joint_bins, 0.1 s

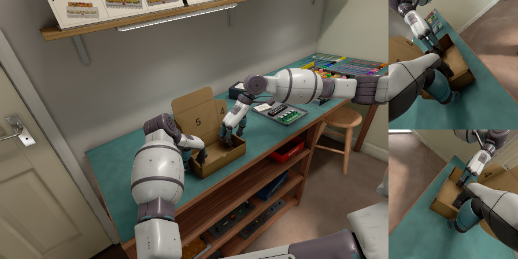R joints 85 36 -63 97 82 -66 -39, 724 -24 844, 10 -2 -99, 5 100 -1, 27, tips 22 36 153, 30 83 154, 6 84 154. L joints 69 40 -37 95 79 -83 -56, 724 198 827, 9 7 -99, -2 100 7, 34, tips 21 -32 153, 30 -87 155, 6 -87 154. Torso joints 423. Base. Camera 159 499 1431, 72 -42 -56, -57 -82 -11

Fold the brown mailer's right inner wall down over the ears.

130 128 129 129 129 125 129 49 129 133 126 128 126 127 128 126 128 124 128 133 125 136 131 122 64 128 127 128 128 127 128 128 128 128 128 128 128 128
